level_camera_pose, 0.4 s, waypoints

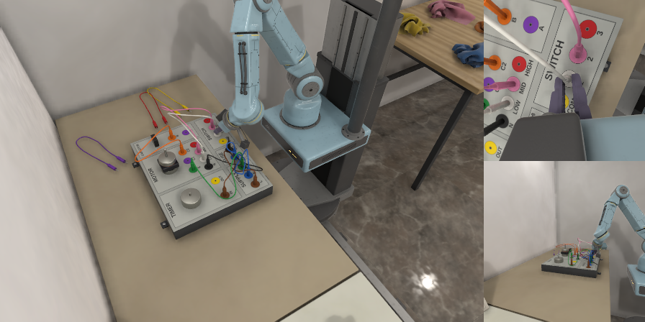R -97 845 907, -55 77 33, 51 0 86, 11. Base. Camera 918, -1 74 67, 100 2 0
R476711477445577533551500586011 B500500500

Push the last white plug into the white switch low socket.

R475712477446577533551499586000
